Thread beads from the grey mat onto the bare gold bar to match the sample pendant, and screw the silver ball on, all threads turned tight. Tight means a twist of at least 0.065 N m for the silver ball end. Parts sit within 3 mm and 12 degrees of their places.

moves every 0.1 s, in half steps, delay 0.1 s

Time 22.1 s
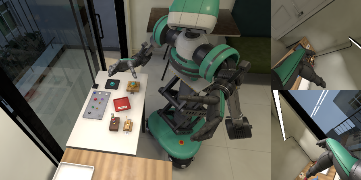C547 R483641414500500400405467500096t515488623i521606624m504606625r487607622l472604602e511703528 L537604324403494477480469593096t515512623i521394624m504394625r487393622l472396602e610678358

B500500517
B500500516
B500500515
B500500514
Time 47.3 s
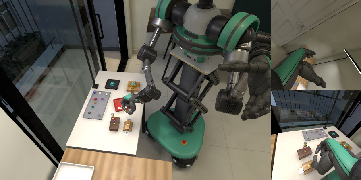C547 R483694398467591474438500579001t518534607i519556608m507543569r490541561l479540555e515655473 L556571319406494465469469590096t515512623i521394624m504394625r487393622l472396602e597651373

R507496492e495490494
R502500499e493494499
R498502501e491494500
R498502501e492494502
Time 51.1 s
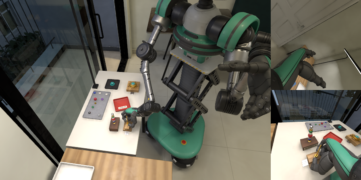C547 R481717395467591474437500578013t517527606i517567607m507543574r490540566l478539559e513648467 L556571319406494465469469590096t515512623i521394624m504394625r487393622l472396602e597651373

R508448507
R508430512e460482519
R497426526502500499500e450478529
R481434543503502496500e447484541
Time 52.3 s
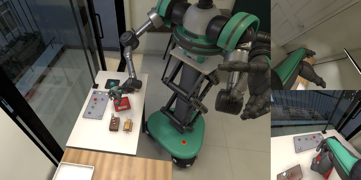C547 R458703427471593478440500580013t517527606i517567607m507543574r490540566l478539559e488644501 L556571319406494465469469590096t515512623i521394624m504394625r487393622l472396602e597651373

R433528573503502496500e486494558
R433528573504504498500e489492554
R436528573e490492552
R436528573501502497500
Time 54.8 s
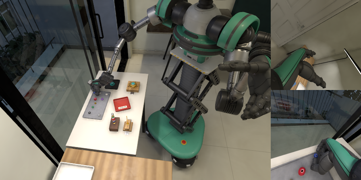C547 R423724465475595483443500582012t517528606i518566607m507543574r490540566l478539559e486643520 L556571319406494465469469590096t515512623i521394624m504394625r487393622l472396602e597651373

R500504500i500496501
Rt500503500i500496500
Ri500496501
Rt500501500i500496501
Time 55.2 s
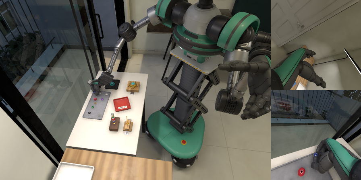C547 R423724465475595483443500582005t517533606i518562607m507543574r490540566l478539559e486643520 L556571319406494465469469590096t515512623i521394624m504394625r487393622l472396602e597651373

Rt500502500i500496501
Rt500503500i500495500
Rt500499500i500499500
Rt500501499i500498499m500500499r500500499l501500499
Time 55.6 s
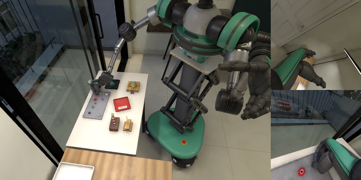C547 R423724465475595483443500582003t517533607i518559608m507543574r490540566l478539559e486643520 L556571319406494465469469590096t515512623i521394624m504394625r487393622l472396602e597651373

Rm500500497r500500497l501500498
hold
Rm500500497r500500497l500500498
Rm500500497l500500498
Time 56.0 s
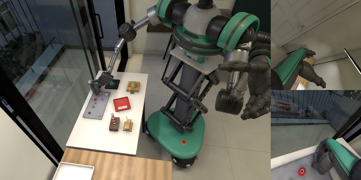C547 R423724465475595483443500582003t517533606i518559607m507543570r490540563l479540557e486643520 L556571319406494465469469590096t515512623i521394624m504394625r487393622l472396602e597651373

Rt501502499r500501498
R502502499
R502496499
R502488499
R500472500l500501499
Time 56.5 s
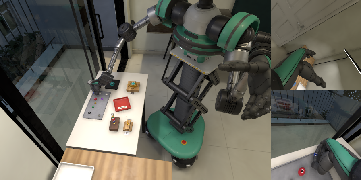C547 R424724465476595483443500582003t518534606i518559607m507543569r491541561l479540556e486643520 L556571319406494465469469590096t515512623i521394624m504394625r487393622l472396602e597651373

R505462496
R525462474500496500500
R545466451500494500500i501498499
R561470433500492500500
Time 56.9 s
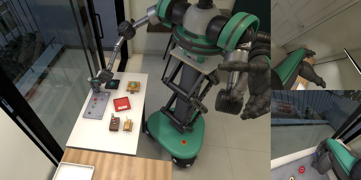C547 R427716461476595482442500581002t518534606i518559607m507543569r491541561l479540555e485641521 L556571319406494465469469590096t515512623i521394624m504394625r487393622l472396602e597651373

R568472425500490500500e499502465
R571474421500490500500e500502458
R571474421500490500500e503506452
R571474421500490500500e508508447
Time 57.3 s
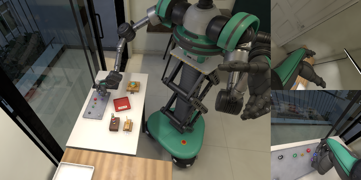C547 R441711445477595481436500577002t518534606i519559607m507543569r491541561l479541555e485642512 L556571319406494465469469590096t515512623i521394624m504394625r487393622l472396602e597651373

R571474421500490500500e511506444
R571474421500490500500e511504441
R572474423500490500500e514504438
R572476423500490500500e520504435
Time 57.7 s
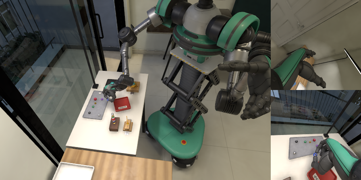C547 R457705428478595479431500572002t518534606i519559607m507543569r491541561l479541555e488643500 L556571319406494465469469590096t515512623i521394624m504394625r487393622l472396602e597651373

R571474421500490500500e523500433
R571474421500490500500e527498431
R570474424500490500500e531496432
R565476428500490500500e533494435
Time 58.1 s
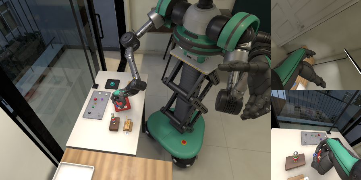C547 R472700410480595477426500567002t518534606i519559607m507543569r491541561l479541555e493643485 L556571319406494465469469590096t515512623i521394624m504394625r487393622l472396602e597651373

R558478436500492500500e532492442
R543486455499494498500e523494460
R525490474499496498500
R510496488
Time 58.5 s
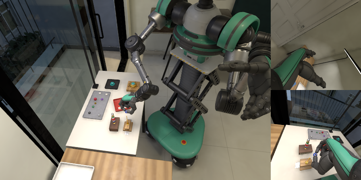C547 R483696398481595477422500563002t518534606i519559607m507543569r491541561l479541555e499642476 L556571319406494465469469590096t515512623i521394624m504394625r487393622l472396602e597651373

R503500496
R499504503
R497504504
hold
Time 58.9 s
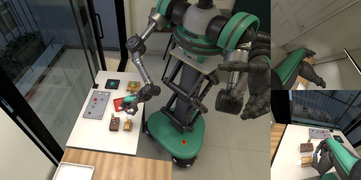C547 R484696398482595476422500562002t518534606i519559607m507543569r491541561l479541555e499642475 L556571319406494465469469590096t515512623i521394624m504394625r487393622l472396602e597651373

hold
hold
R496500491
R490500485
R491502486
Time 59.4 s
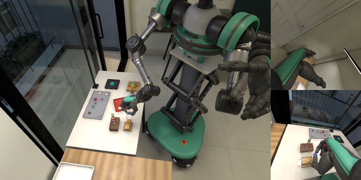C547 R483696396482595476422501562002t518534606i519559607m507543569r491541561l479541555e500641474 L556571319406494465469469590096t515512623i521394624m504394625r487393622l472396602e597651373

R496506491
R498510496
R500512500
R501516502
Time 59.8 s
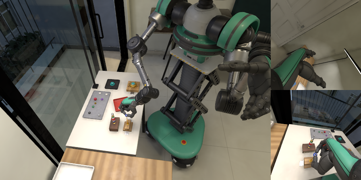C547 R482698395482595476422500562002t518534606i519559607m507543569r491541561l479541555e501642473 L556571319406494465469469590096t515512623i521394624m504394625r487393622l472396602e597651373

R500522500
R500534500
R500548500
R500554500
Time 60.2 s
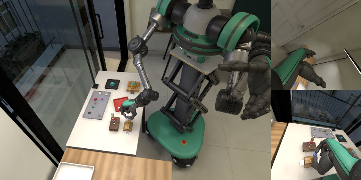C547 R482704395482595476422500562002t518534606i519559607m507543569r491541561l479541555e503644473 L556571319406494465469469590096t515512623i521394624m504394625r487393622l472396602e597651373

R500550500
R501538502
R501522502i500498500
R500510500t500501500i500499500
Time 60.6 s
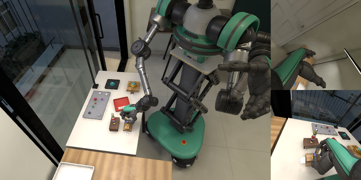C547 R482714395482595476422500562002t518534606i519559607m507543569r491541561l479541555e507647472 L556571319406494465469469590096t515512623i521394624m504394625r487393622l472396602e597651373

Rt500499500i500501500
Rt500498500i500502500
Rt500497500i500503500
Rt500495500i499507500m500500503r500500502l500500502
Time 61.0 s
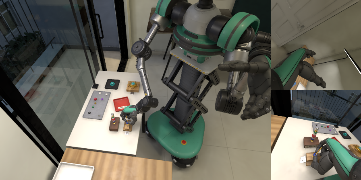C547 R482715395482595476422500562004t518533606i519560608m507543569r491541561l479541555e507647472 L556571319406494465469469590096t515512623i521394624m504394625r487393622l472396602e597651373

Rm500500504l500498503
Ri499504500m500500504
Rt499499500m500500503r499500502l500499503
hold
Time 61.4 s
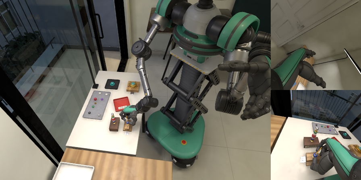C547 R482715395482595476422500562012t517528606i518566608m507543573r490541564l478539558e507647472 L556571319406494465469469590096t515512623i521394624m504394625r487393622l472396602e597651373

Rr500500502
hold
Rr500499501
R501498502r500499501
R502488504e490492503
R504472505
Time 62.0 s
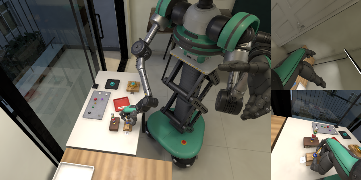C547 R482714395482595476422500562012t517528606i518566608m507543574r490540566l478539559e506647472 L556571319406494465469469590096t515512623i521394624m504394625r487393622l472396602e597651373

R507448510
R507430519
R490442543499500503500
R470468566497502504500e449496565
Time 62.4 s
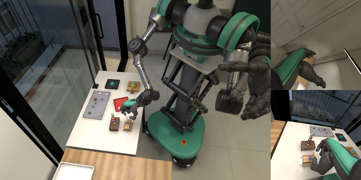C547 R482702400481595476422500562012t517528606i518566608m507543574r490540566l478539559e499644478 L556571319406494465469469590096t515512623i521394624m504394625r487393622l472396602e597651373

R453496581497504504500e450500580
R444514585496504502500e457502585
R442524586496502502500e466504590
R442524586495502504500e472500589
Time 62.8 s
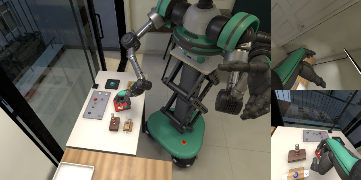C547 R471703418478594473423500564012t517528606i518566608m507543574r490540566l478539559e490645496 L556571319406494465469469590096t515512623i521394624m504394625r487393622l472396602e597651373

R444524585495504504500e477496586
R444524585495504504500e483492584
R442524586495502504500e488490581
R442524586495502504500e492488580
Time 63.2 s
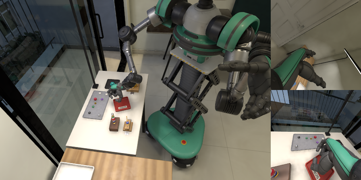C547 R460708434475592471424500565012t517528606i518566608m507543574r490540566l478539559e486644510 L556571319406494465469469590096t515512623i521394624m504394625r487393622l472396602e597651373

R444524585497504504500e496486575
R444522585495504504500e499484572
R443522583495504504500e503480570
R444524583495502504500e506480562
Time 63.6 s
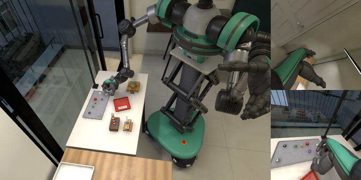C547 R448713452471590468426500567012t517528606i518566608m507543574r490540566l478539559e485641527 L556571319406494465469469590096t515512623i521394624m504394625r487393622l472396602e597651373

R452518570497502504500
R464514555498502501500
R478508533498502501500
R488504517
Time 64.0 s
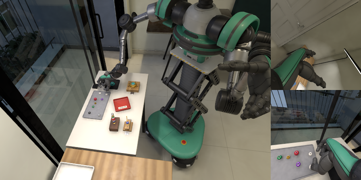C547 R438717467469589467427500568012t517528606i518566608m507543574r490540566l478539559e487637539 L556571319406494465469469590096t515512623i521394624m504394625r487393622l472396602e597651373

R495502504
R499502503
hold
hold
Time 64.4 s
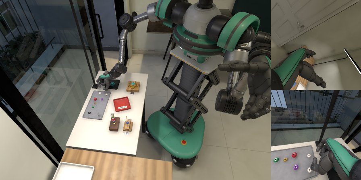C547 R437717468469589467427500568012t517528606i518566608m507543574r490540566l478539559e487637539 L556571319406494465469469590096t515512623i521394624m504394625r487393622l472396602e597651373

hold
R492506493
R485514483
R480522476
R480528476
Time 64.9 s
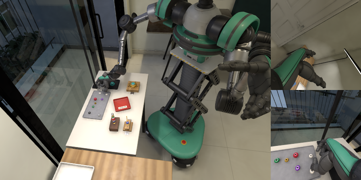C547 R435720465469589467427500568012t517528606i518566608m507543574r490540566l478539559e487639535 L556571319406494465469469590096t515512623i521394624m504394625r487393622l472396602e597651373

R486526485
R495520494
R500512500
hold
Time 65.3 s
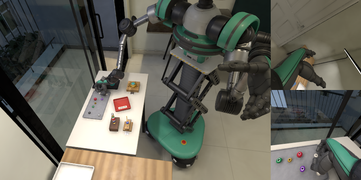C547 R433725463469589467427500568012t517528606i518566608m507543574r490540566l478539559e487642532 L556571319406494465469469590096t515512623i521394624m504394625r487393622l472396602e597651373

hold
Rt501502500i500497500
Rt500505500i500495500
hold
Rt500503500i500495500
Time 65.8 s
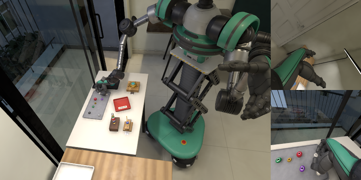C547 R433724463469589467427500568006t517531606i518563608m507543574r490540566l478539559e487642532 L556571319406494465469469590096t515512623i521394624m504394625r487393622l472396602e597651373

Rt500502500i500495500
Ri500495500
Rt500502500i500495500
Rt500499500i500499499
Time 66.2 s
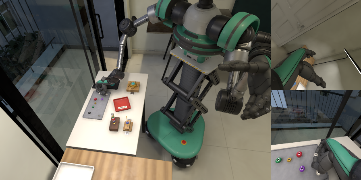C547 R433724463469589467427500568003t517533606i518559608m507543574r490540566l478539559e487642532 L556571319406494465469469590096t515512623i521394624m504394625r487393622l472396602e597651373

Rt500500499i500499498m500500498r500500498l501500498
Rt501502499i501497499m500500497r500500497
Rm500500497r500500497l501500497
Rm500500497r500500497l500501498
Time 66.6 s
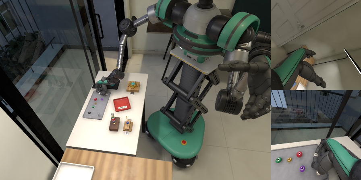C547 R433725463469589467427500568003t518533606i519558608m507543571r490540563l479539557e487642532 L556571319406494465469469590096t515512623i521394624m504394625r487393622l472396602e597651373

Rr500501498
R500498500m500500498l500501499
R500494500t499502499r500501499
R500486500
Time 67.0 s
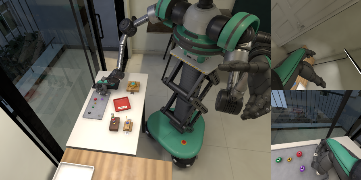C547 R433724463469589467427500568002t518533606i519558609m507543569r490541561l479540555e487642532 L556571319406494465469469590096t515512623i521394624m504394625r487393622l472396602e597651373

R500474500
R503466496e493482508
R516464479500498500500e492486497
R535464457500496500500e492496484
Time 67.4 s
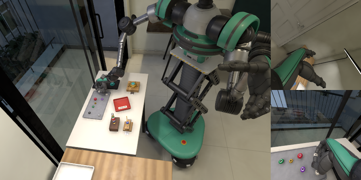C547 R433719462469589467427500568002t518533606i519558609m507543569r490541561l479540555e486640533 L556571319406494465469469590096t515512623i521394624m504394625r487393622l472396602e597651373

R551468435500496500500e496508469
R557472426500496500500e496514455
R561472419500494500500e499514447
R562474421500494500500e502514444
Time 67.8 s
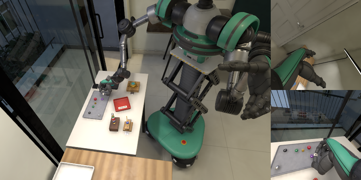C547 R446712446471589466424500565002t517533606i519558609m507543569r490541561l479540555e485641524 L556571319406494465469469590096t515512623i521394624m504394625r487393622l472396602e597651373

R562472421500494500500e503512441
R562474421500494500500e505514437
R562474421500494500500e508512434
R561472419500494500500e511508430
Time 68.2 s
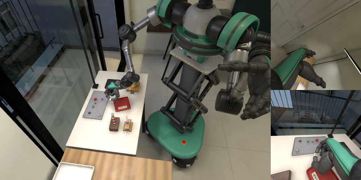C547 R459706428472589464421500562002t517533606i519558609m507543569r490541561l479540555e486644511 L556571319406494465469469590096t515512623i521394624m504394625r487393622l472396602e597651373

R562474421500494500500e516508428
R562474421500494500500e521506428
R562472421498494501500e522502427
R561472424498494501500e527500427
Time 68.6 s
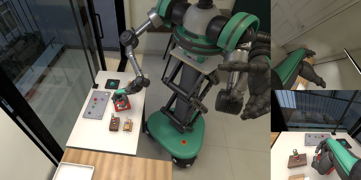C547 R472700411473589463419500558002t517533606i519558609m507543569r490541561l479540555e490645495 L556571319406494465469469590096t515512623i521394624m504394625r487393622l472396602e597651373

R555476431500494500500e528498433
R545480441500494500500
R532488460
R518492478
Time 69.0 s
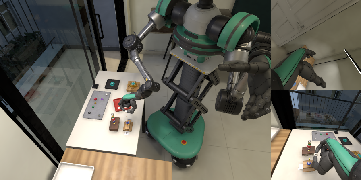C547 R482696398474589462417500555002t517533606i519558609m507543569r490541561l479540555e496645483 L556571319406494465469469590096t515512623i521394624m504394625r487393622l472396602e597651373

hold
R500502500
hold
R498504501
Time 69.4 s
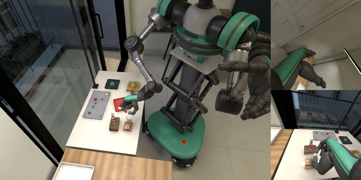C547 R483696397474589462417500555002t517533606i519558609m507543569r490541561l479540555e496645482 L556571319406494465469469590096t515512623i521394624m504394625r487393622l472396602e597651373

hold
hold
hold
R495502494
R490504485
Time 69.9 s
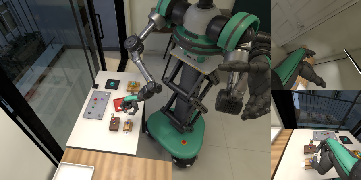C547 R482697397475589462417500555002t517533606i519558609m507543569r490541561l479540555e497645481 L556571319406494465469469590096t515512623i521394624m504394625r487393622l472396602e597651373

R492504484
R496506491
R498508496
R500510500
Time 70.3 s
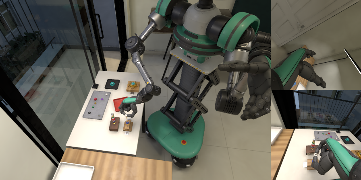C547 R481698394475589462417500555002t517533606i519558609m507543569r490541561l479540555e498645480 L556571319406494465469469590096t515512623i521394624m504394625r487393622l472396602e597651373

R500514500
R500520500t501501499i500497497
R500528500
R500536500e507506497
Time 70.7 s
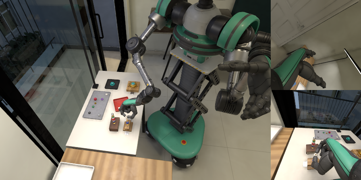C547 R481703394475589462417500555002t518533606i518558608m507543569r490541561l479540555e499646479 L556571319406494465469469590096t515512623i521394624m504394625r487393622l472396602e597651373

R500544500
R500546500
R501536502
R501520502i500498499
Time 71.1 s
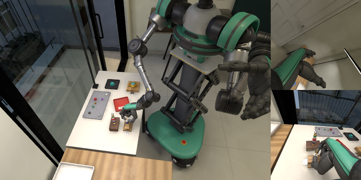C547 R481712394474589462417500555002t519533606i518558608m507543569r490541561l479540555e502649479 L556571319406494465469469590096t515512623i521394624m504394625r487393622l472396602e597651373

R500508500t500501500i500499500
Rt500499500i500501500
Rt500498500
Rt500497500i500502499
